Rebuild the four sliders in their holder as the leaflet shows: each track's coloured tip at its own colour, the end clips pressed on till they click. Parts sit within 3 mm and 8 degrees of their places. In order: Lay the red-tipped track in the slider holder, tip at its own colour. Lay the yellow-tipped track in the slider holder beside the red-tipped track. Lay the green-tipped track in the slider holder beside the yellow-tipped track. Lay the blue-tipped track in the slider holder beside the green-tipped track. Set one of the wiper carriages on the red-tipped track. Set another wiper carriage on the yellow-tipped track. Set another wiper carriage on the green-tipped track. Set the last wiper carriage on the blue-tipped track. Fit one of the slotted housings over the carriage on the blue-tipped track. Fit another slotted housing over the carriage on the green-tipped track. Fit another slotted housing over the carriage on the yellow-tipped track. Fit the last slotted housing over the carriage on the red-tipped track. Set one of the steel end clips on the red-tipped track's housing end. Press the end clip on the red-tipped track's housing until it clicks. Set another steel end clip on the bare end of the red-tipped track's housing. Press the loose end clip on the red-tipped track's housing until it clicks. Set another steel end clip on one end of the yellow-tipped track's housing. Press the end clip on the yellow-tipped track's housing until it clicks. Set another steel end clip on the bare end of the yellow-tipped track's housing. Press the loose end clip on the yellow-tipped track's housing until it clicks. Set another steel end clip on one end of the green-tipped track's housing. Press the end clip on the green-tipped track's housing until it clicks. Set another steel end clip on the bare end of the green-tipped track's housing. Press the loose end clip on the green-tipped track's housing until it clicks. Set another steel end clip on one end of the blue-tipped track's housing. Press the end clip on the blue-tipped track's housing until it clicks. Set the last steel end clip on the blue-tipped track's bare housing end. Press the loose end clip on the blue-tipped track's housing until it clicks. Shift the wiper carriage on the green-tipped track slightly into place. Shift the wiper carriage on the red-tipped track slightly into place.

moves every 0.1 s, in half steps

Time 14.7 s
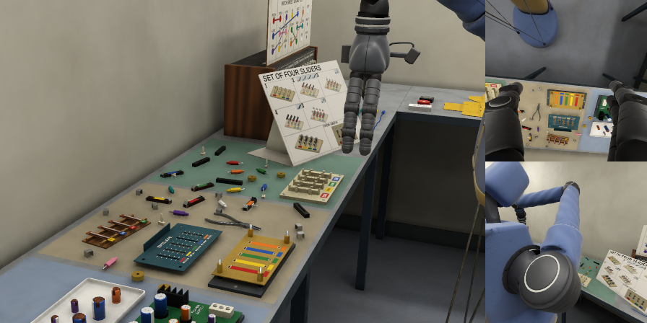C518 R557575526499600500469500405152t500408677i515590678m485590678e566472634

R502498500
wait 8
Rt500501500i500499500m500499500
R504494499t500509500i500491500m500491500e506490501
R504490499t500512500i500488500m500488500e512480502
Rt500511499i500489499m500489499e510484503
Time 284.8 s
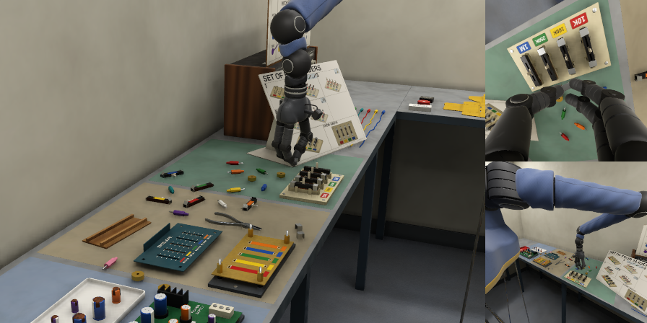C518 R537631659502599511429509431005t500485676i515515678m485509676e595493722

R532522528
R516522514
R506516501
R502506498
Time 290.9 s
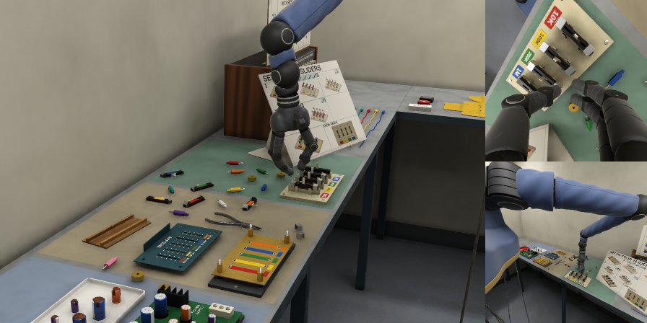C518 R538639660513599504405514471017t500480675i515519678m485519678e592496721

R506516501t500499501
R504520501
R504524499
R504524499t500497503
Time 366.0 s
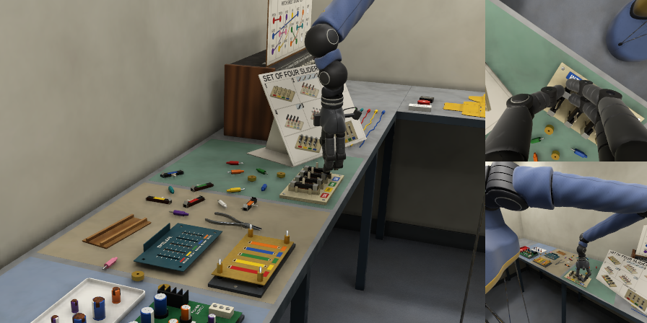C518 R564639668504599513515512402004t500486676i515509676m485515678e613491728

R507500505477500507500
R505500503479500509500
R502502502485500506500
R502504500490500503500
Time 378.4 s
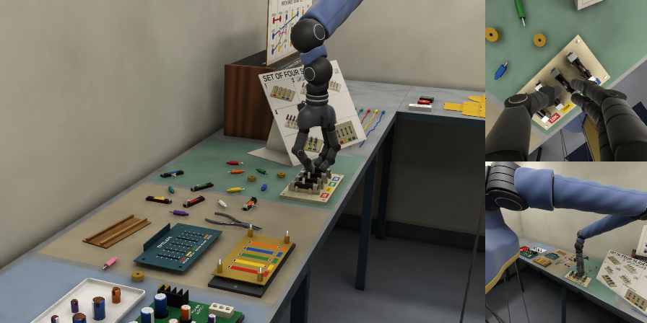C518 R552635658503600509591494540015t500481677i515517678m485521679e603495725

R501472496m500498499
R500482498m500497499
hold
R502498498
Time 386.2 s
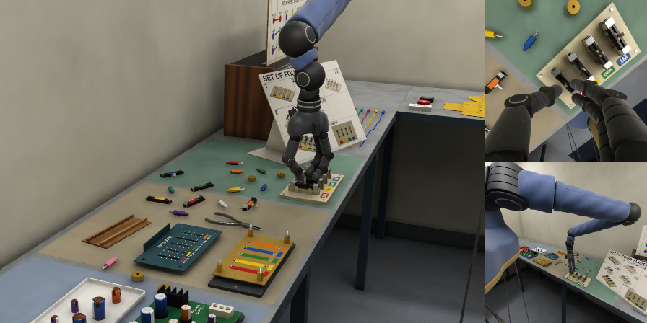C518 R543635636502600509591494540015t500481677i515517678m485521679e584504716

R500476498m500496499
hold
hold
hold
R504498497
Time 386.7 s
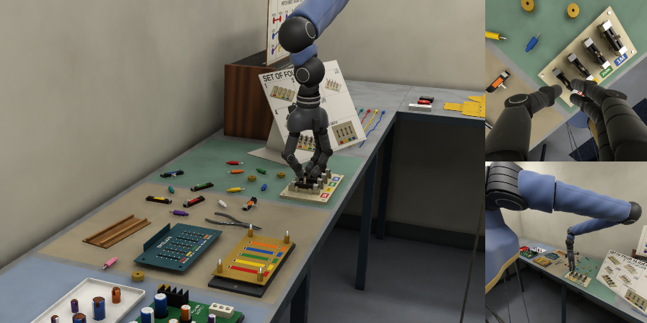C518 R543633636502600509591494540014t500481677i515517678m485518678e584503716

hold
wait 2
R502486498t500492500i500508501m500508500
R502474498t500483500i500517501m500516500
R502462498t500477500i500523500m500523500
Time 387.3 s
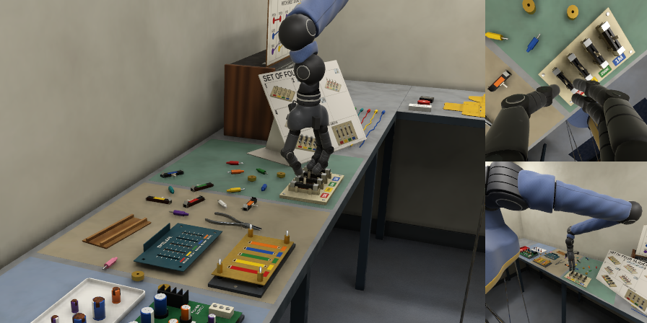C518 R543630636502600509591494540028t500474677i515524679m485525678e584502716

R502454498t500474500i500526500m500526500
R502442500t500477499i500524499m500524499
R504434499498500500500
R509432507494500501500m500508500
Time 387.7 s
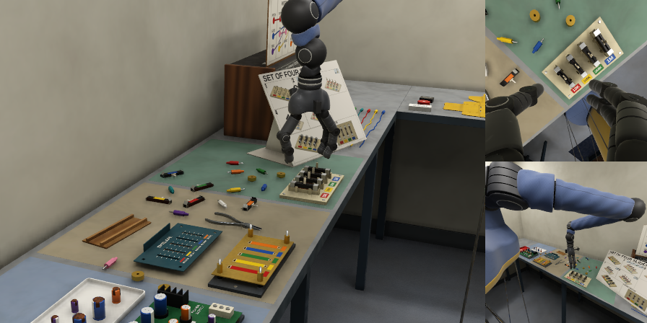C518 R543619636502600508591495540085t500445677i515553678m485553678e588498718

R516434516490500501500i500503500
R524452529490500503500
R530472536490500503500
R529488534
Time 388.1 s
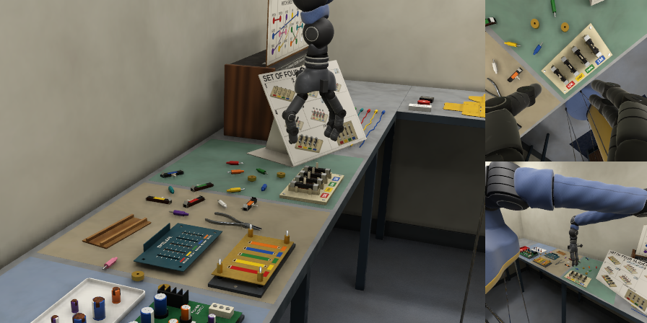C518 R547609641500600502591499540090t500443676i515556678m485556678e603491725

R526496529496500501500
R519498519
R514498514
hold
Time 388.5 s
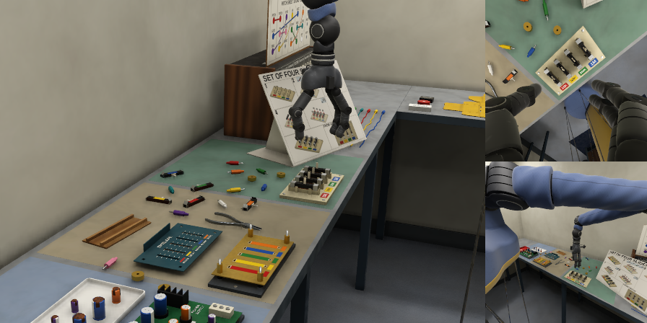C518 R551609646500600500591500541090t500443676i515556678m485556678e611488728

R504498501
hold
hold
hold
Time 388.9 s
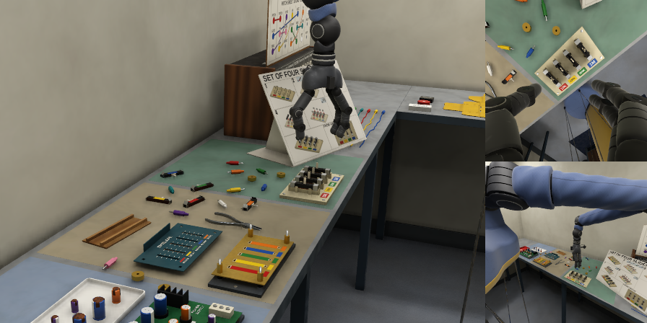C518 R552609647500600500591500540090t500443676i515556678m485556678e612488728

hold
hold
hold
hold
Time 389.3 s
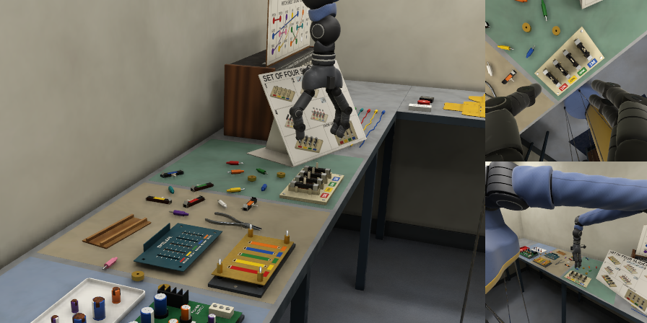C518 R552609647500600500591500540090t500443676i515556678m485556678e612488728

hold
hold
hold
hold
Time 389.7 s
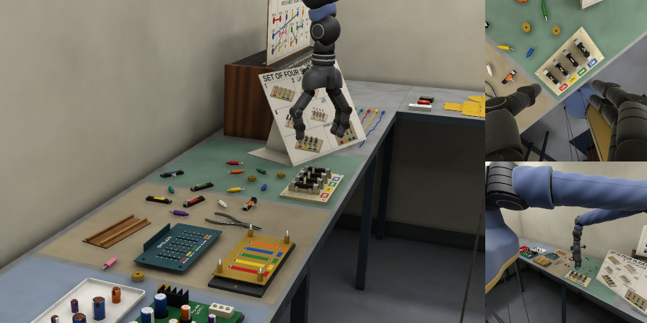C518 R552609647500600500591500540090t500443676i515556678m485556678e612488728

done
